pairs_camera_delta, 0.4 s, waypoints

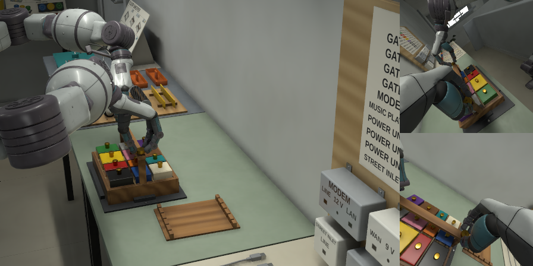R -167 36 1642, 2 91 41, 95 -14 28, 16, tips 21 40 153, 34 77 155, 9 77 154. L -249 -61 1873, 3 92 40, -23 -38 90, 16, tips 23 -40 153, 34 -76 154, 9 -77 154. Base. Camera 1708, -2 -92 -40

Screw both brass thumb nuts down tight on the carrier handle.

R: position x=+2 y=+1 z=+2 rotation rx=+0.0 ry=+44.6 rz=+19.5 grip=-3 thumb thumb_x=+1 thumb_y=+3 thumb_z=-1 index index_x=+0 index_y=-1 index_z=-1 middle middle_x=+1 middle_y=+0 middle_z=+0 | L: position x=+2 y=+1 z=-1 rotation rx=+1.2 ry=+44.8 rz=+20.0 grip=-15 thumb thumb_x=-1 thumb_y=-7 thumb_z=-2 index index_x=+0 index_y=+3 index_z=-1 middle middle_x=+0 middle_y=+4 middle_z=-2 | base forward=+0 left=+0 turn_left=+0.0
